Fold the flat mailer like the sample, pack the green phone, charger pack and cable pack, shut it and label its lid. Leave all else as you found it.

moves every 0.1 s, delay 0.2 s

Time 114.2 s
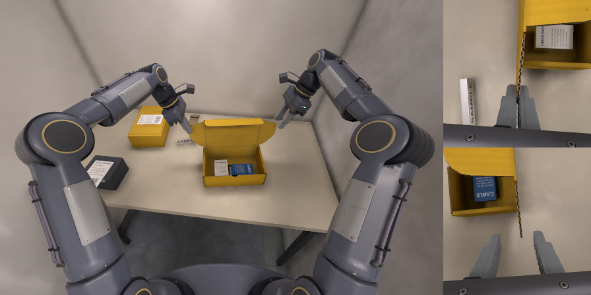C547 R549609384463593498495501600032e574556306 L467614380538593500501500400002e422555305 E500546

R497504499
R499501499
R499501499500502500500 L500500498500499500500
R498501495500508500500 L501500495500492500500
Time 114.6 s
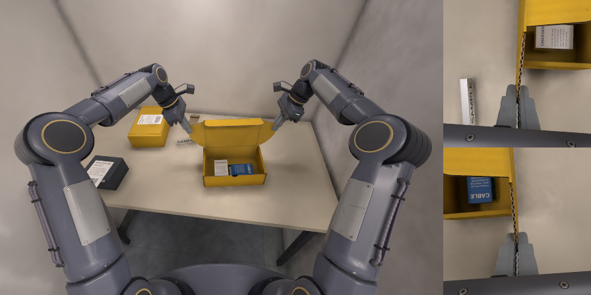C547 R547614384463593498494500600002e574557307 L467614380538593501501500400002e422555305 E500546

R498501492500515500500 L502500492500485500500
R497501490500518500500 L503500490500481500500
R497501490499518500500 L504500490499481500500
R496501490499519500500 L504500490499481500500
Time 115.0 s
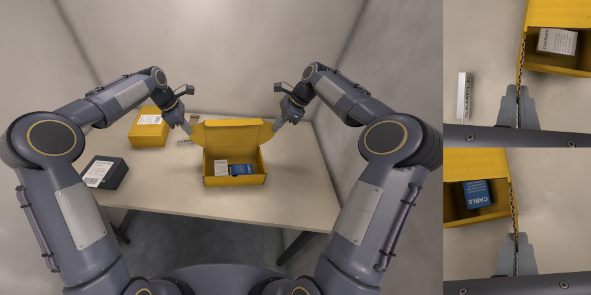C547 R547614382463593504510499600002e575554303 L467614378537592507517501401002e422552301 E500546

R495501490499519500500 L505500490499481500500
R495501490499518500500 L506500491499481500500
R494501491499518500500 L506500491499481500500
R494501491500518500500 L507500491499482501500
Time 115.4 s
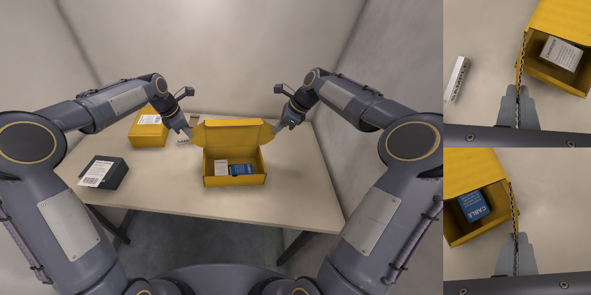C547 R546614379465593514537500593002e575547294 L468614375534592517545500411002e422546293 E500546

R493501491500519500500 L507500492500482501500
R493501491499519500500 L507499492500481500500
R492501492499518500500 L508499493499481500500
R492501493499518500500 L508499494499481500500
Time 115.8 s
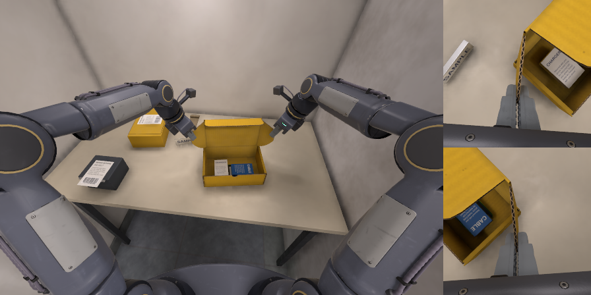C547 R544614376471593524562499578002e573542287 L470614372528592527568501427002e424541287 E500546

R491501493499519500500 L509499493500481500500
R491501493499518500500 L509499494500482500500
R491501494499518500500 L509499495499482500500
R491501494499518500500 L509499496499482500500
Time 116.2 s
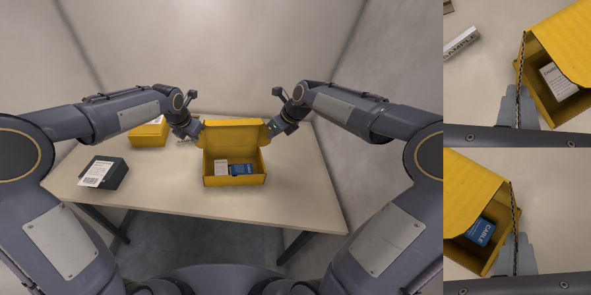C547 R542614373479593531582500557002e570539281 L473614369519592533587500450002e429538282 E500546

R490501495500518500500 L509499496500481500500
R491501495500517500500 L509500496500482500500
R490501495501518500500 L509500496500482500500
R490502494502518501500 L509501496502482500500
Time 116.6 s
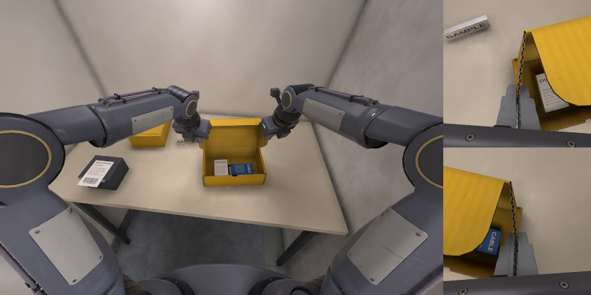C547 R538614371488593536594500533002e567536278 L477614368509592537597500477002e434537281 E500546

R491504493505517501500 L509502495505482499500
R493506492508514501500 L508504493508485499500
R495507490510509501500 L506505492510489500500e508496492
R498509489514505501500 L503507490513494500500
